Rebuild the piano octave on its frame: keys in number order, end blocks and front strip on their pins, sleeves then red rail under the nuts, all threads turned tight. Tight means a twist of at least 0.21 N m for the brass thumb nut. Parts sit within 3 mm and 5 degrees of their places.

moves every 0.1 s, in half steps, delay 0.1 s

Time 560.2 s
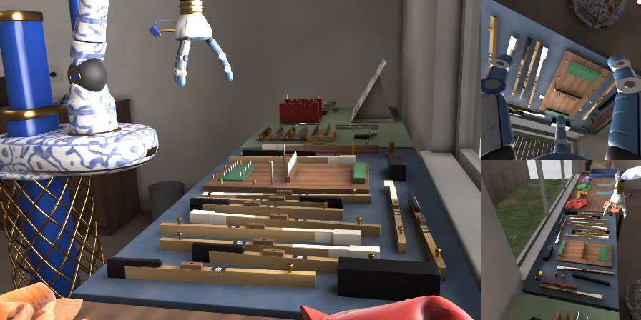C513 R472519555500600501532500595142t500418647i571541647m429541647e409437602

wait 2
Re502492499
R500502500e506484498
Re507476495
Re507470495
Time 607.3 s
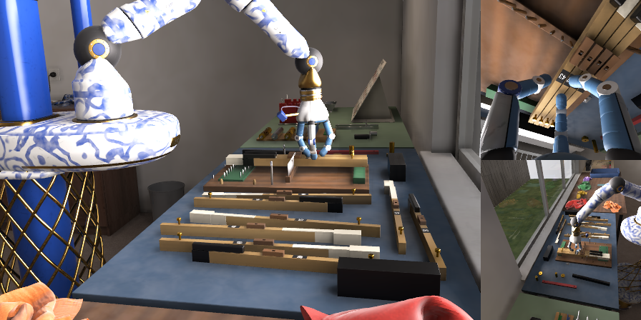C513 R547577585504600499523500597030t500475646i519512645m481512646e484460578

R496466484499500503500
R487468453499498503500
R480482420501498502500
R473492392501496502500
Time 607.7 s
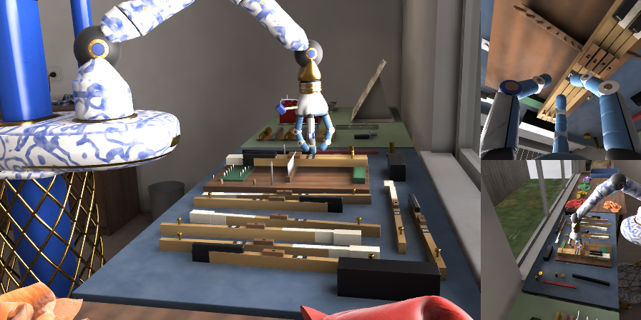C513 R546572578503600498523501597033t500475647i521513646m479513646e483456575

R467498379501496502500e495474435
R466500376502496504500e496480432
R465500374502496504500
R467498375501496502500
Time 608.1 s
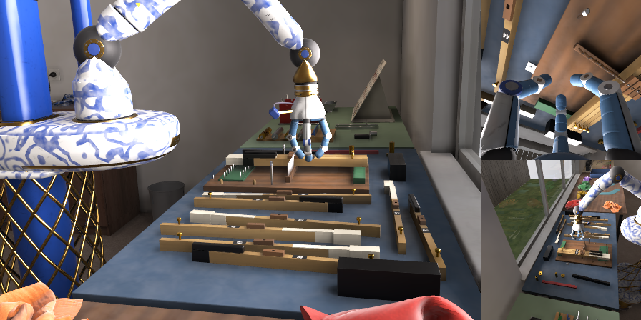C513 R539571553502600500520500598033t500475647i521513646m479513646e482451562

R468502381499496503500
R474514407
R482528436499498503500
R491540467
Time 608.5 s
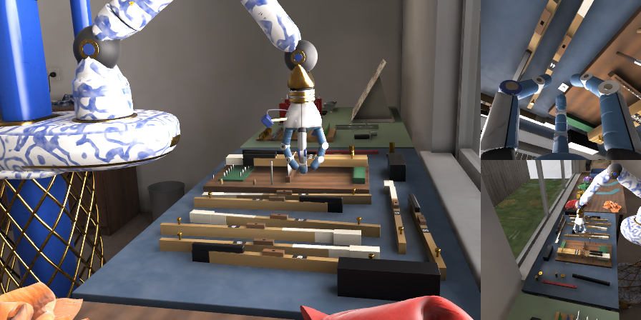C513 R533573531501600500517500598033t500475647i521513646m479513646e481449547

R497544488
R499528498500500500500
R500510500
R500500500
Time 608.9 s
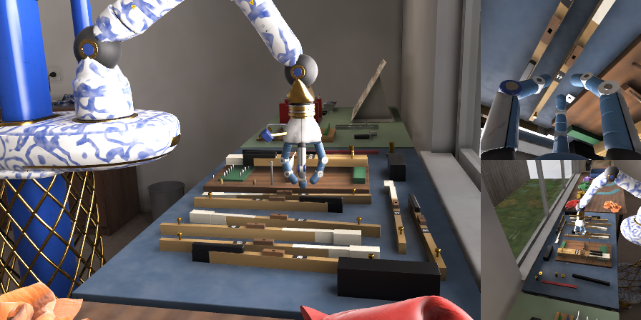C513 R533580528500600500517500599033t500475647i521513646m479513646e483454543

hold
hold
hold
R501514502
R502528504502500499500
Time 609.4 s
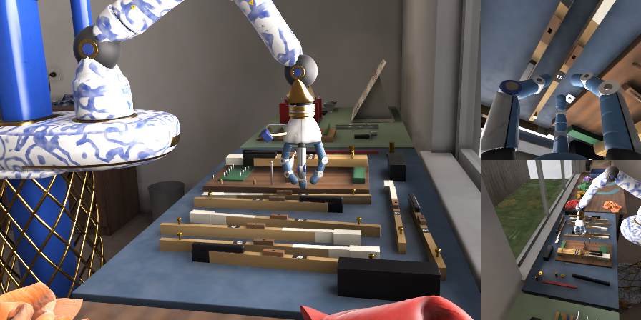C513 R533580528500600500517500599033t500475647i521513646m479513646e483454543

R503532501
R500528500t500503500i498499500m502499500
R501522502t500508500i494496500m507496500
R501520502t500512500i490494500m510494500
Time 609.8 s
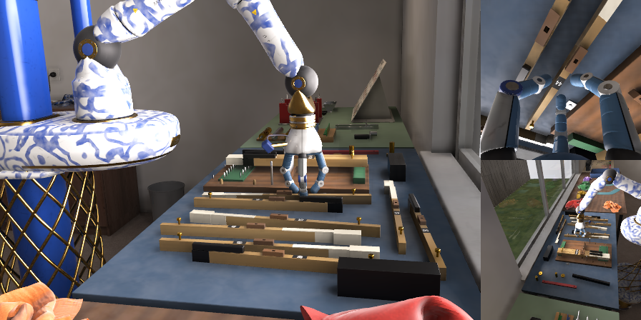C513 R533587529500600501517499599032t500477647i521512646m479512646e486458542

R500512500t500508500i493495500m507495500
Rt500505497i493496496m507496496
Rt500514491i483489488m517489488
Rt500523484i474484478m526484478
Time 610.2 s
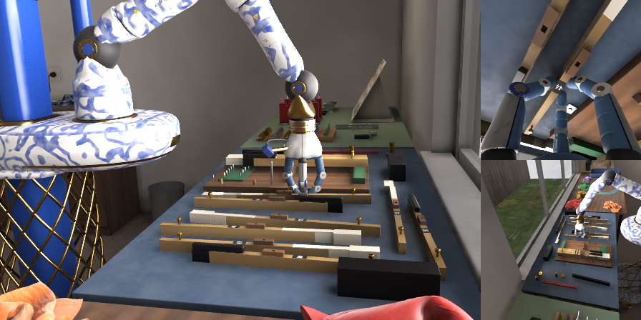C513 R533589529500600501517499599015t500483647i513508645m488508646e487460542

Rt500524484i478484481m522484481
Rt500526484i483483485m518483485
Rt500524486i480484483m520484483
hold
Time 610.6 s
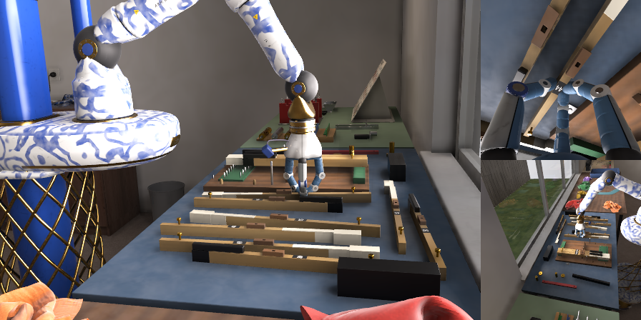C513 R533589529500600501517499599006t500485645i506508642m495508642e487460542

R500496500m520483482
R500482500
R500462500e488474512
R500430506
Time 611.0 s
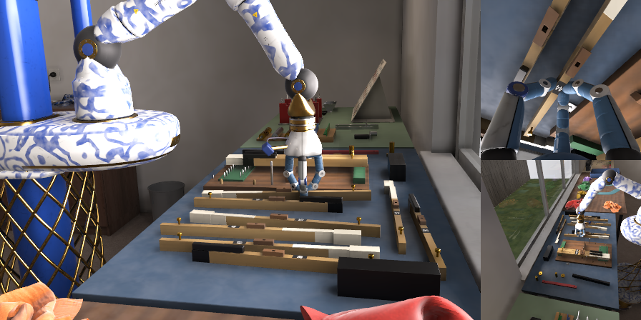C513 R533587529500600501517499599006t500485645i506508642m495508642e486459542

R503408518
R508404544499502498500
R516418576497504499500
R520450606497504497500
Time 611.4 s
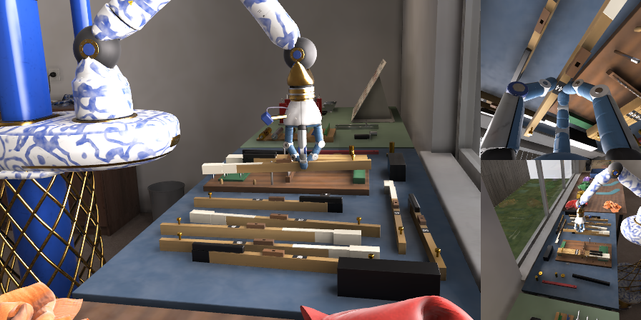C513 R534569535502600500518499598006t500485645i506508642m495508642e480448547

R525478624497504497500
R526496630497504497500
R527500627497504497500e502516584
R523502618498504494500
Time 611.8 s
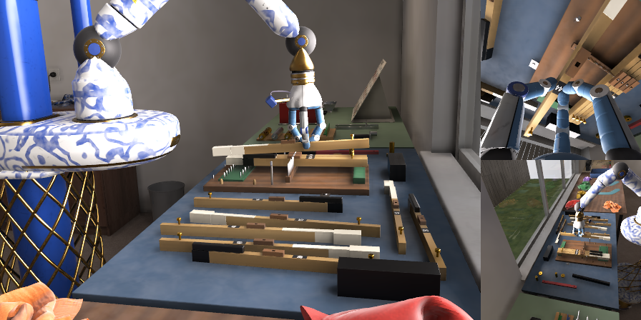C513 R539564561504600497521502598006t500485645i506508642m495508642e478445562

R520506604498504494500
R514512576
R511516552499502498500
R506512526
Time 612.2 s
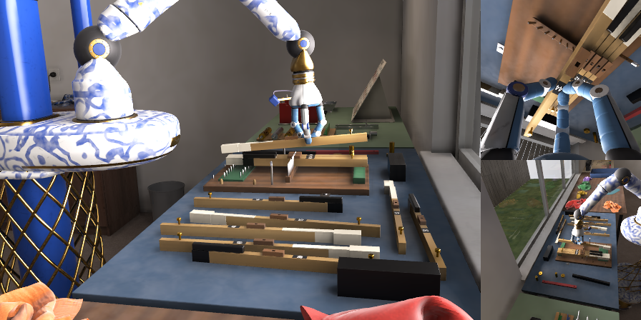C513 R543566580506600495523503597006t500485645i506508642m495508642e478450576

hold
hold
hold
hold
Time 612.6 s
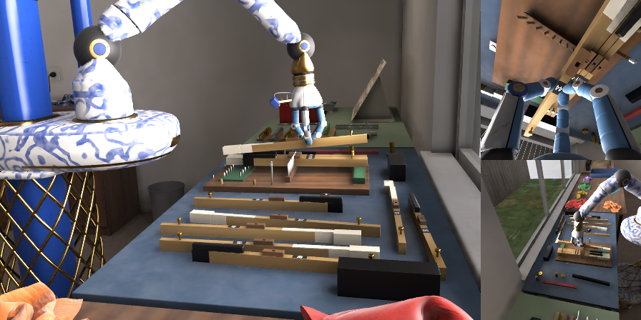C513 R543567582506600495524503597006t500485645i506508642m495508642e478451578

R497506499503500501500
R496514500504500500500
R497518499
R500516500
R500516500
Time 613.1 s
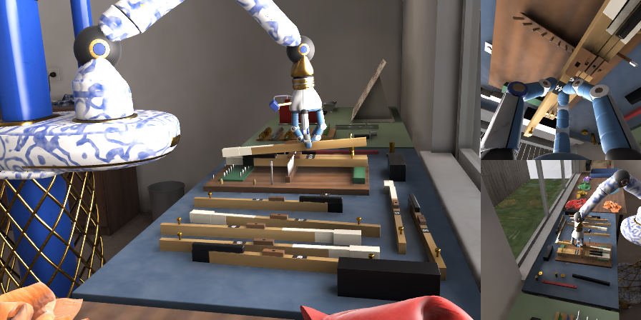C513 R543570582506600497524501597006t500485645i506508642m495508642e479452577

R500514500
R500514500
R500516500501502502500
R501518497502502504500
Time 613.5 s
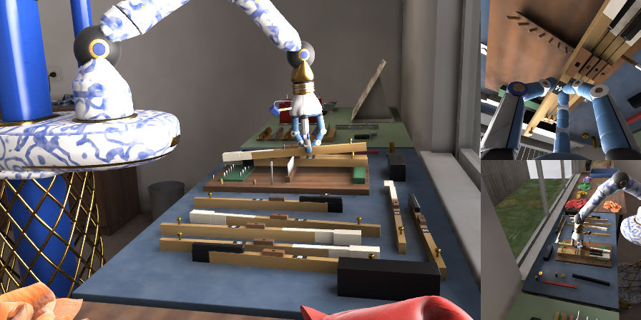C513 R543573582506600497524501597006t500485645i506508642m495508642e481454577

R501518497
R500516500502500504500
R500514500
R500510500
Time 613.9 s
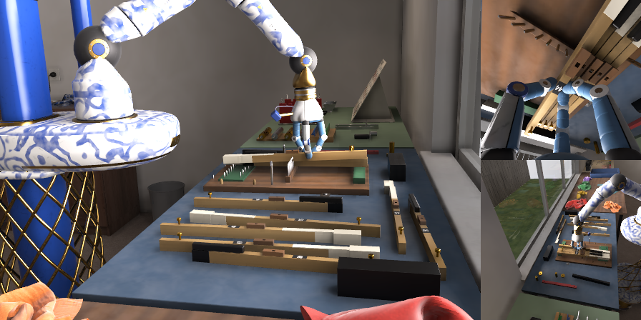C513 R543577582504600498525501597006t500485645i505508642m495508642e483457577

hold
hold
hold
R500496500t500513494i489491492m511491492
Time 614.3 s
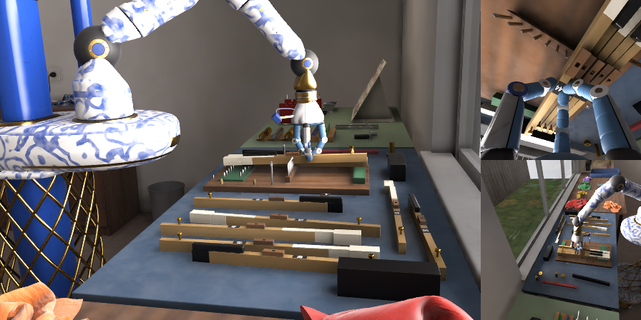C513 R543578582503600498525501597006t500485645i506508642m495508642e484458577

R500494500t500499500i499500500m501500500
Ri501500500m499500500
R500496500t500499500i501501500m499501500
Rt500499499i501501499m498501499
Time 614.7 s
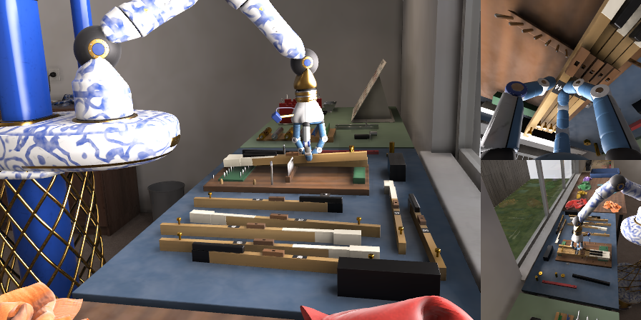C513 R543578582503600498525501597010t500482646i507509643m493509643e484458577

Rt500498499i502501499
R499498498t500494500i508503502m492503502
Ri510503503m489503503
Ri510503504m489503504
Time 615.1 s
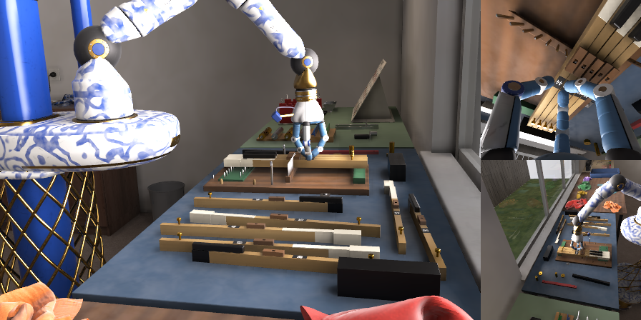C513 R543577582503600498525501597018t500479645i511510643m489510643e483458577

Rt500498501i508502503m492502503
R500496500t500500501i504500502m496500502
R500478500t500502499i499497499m502497499
R498458496498502501500t500507498i492494497m509494497
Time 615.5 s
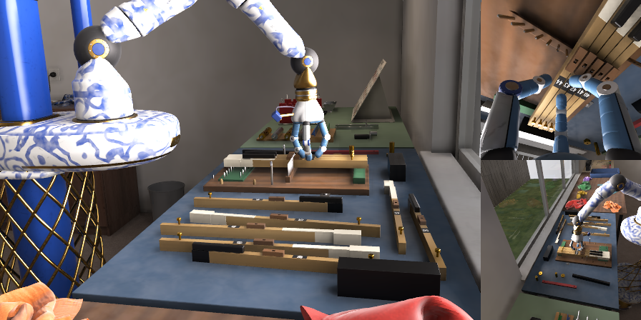C513 R543577582503600498525501597031t500476647i519512646m480512646e483458576

R500454480500512500500t500501500i501500500m500500501
R505466459501526502500m497502501
R510482424503546501500m495503502e502494478
R513492401502560499500t500498501
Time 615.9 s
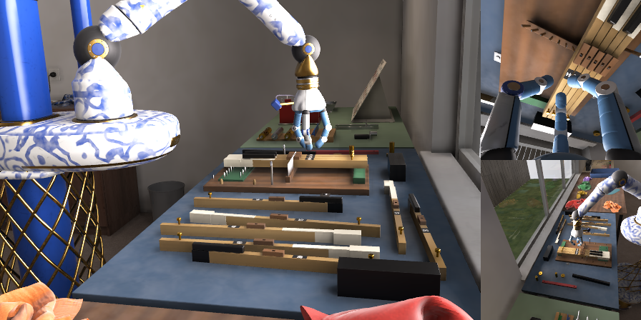C513 R544569576502600498537501593027t500478646i519511646m482511646e481453574

R514498382502572499500i501501501
R514500373502576499500
R515500368502578499500
R515500368502580499500
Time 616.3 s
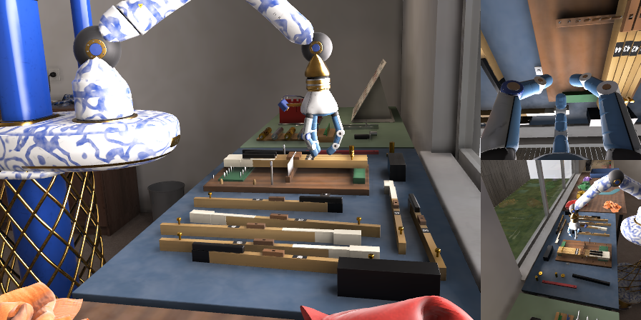C513 R547568551501600499579500562030t500477647i520512647m480512647e483454566

R515500370502580499500
R514500373502578499500
R513500380502572499500
R513502395500564500500
